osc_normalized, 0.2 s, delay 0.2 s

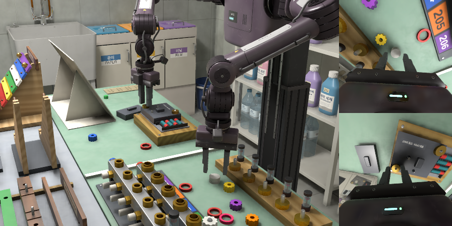R 474 -73 87, 0 0 -100, -35 94 0, 29. L 446 403 40, 1 0 -100, 81 -59 1, 44. Base. Camera 981 1291 613, -38 -85 -37, -91 40 0

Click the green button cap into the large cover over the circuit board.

[0.044, -0.242, 0.009, 0.001, 0.000, 0.499, 0.41, 0.000, 0.000, 0.000, 0.000, 0.000, 0.000, 0.21, 0.000, 0.000, 0.000]
